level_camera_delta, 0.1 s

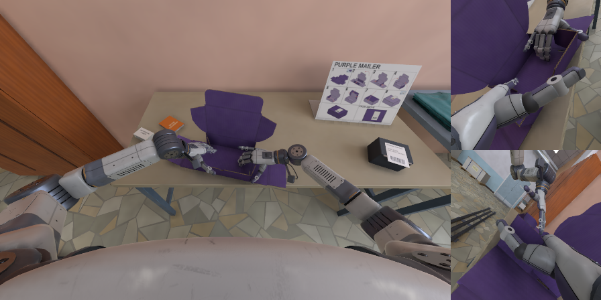R 105 624 352, -47 88 11, -88 -48 8, 12, tips 107 57 63, 21 84 125, 7 84 123, -13 77 122, -46 122 85. L -116 566 327, -9 99 -12, -61 -15 -78, 96, tips 123 -19 42, 27 -144 97, 1 -149 106, -17 -143 99, -38 -123 85. Base. Head 0 54. Camera 1402, 0 81 58, 100 0 0

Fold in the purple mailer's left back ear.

R500510498497500500496t500501499i502498500m497497502r500501500l507505495 L482465490501515499500i500498497m504500501r506497497l500500500 B500500500 E499500
